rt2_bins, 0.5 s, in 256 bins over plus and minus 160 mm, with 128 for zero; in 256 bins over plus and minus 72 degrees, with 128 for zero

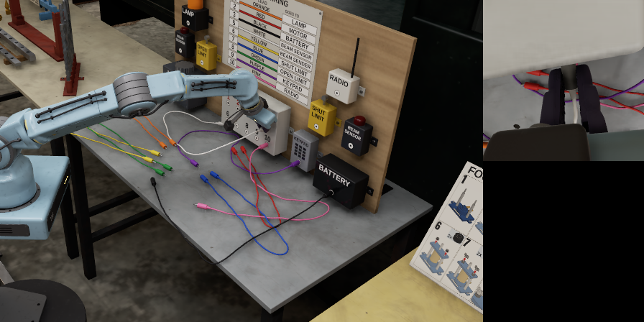R 789 205 131, 38 30 -87, 62 -79 -1, 12. Base. Camera 623 -1336 1004, 6 84 -55, 100 -4 5

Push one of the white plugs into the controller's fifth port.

0 128 128 127 128 128 128 255 128 128 128
